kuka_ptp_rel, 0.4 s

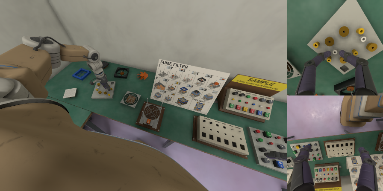R joints 147 59 -129 135 -80 27 69, 271 -363 312, 0 0 -100, 0 100 0, 126, tips 0 -74 146, 0 74 147. L joints 77 57 -109 64 -59 6 -1, 371 528 42, 0 1 -100, 19 98 0, 21, tips 0 19 146, 0 -19 146. Torso joints 586. Base. Head 28 55. Camera 80 35 645, 50 27 -82, 47 -88 0

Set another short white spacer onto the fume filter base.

L: PTP_REL {A1 -1.10, A2 -0.65, A3 -0.02, A4 -1.03, A5 0.99, A6 0.20, A7 -0.13}
L: GRIP(7.5)
L: SET_thumb({thumb_x 0.0, thumb_y -7.0, thumb_z 0.0})
L: SET_index({index_x 0.0, index_y 7.9, index_z 0.1})
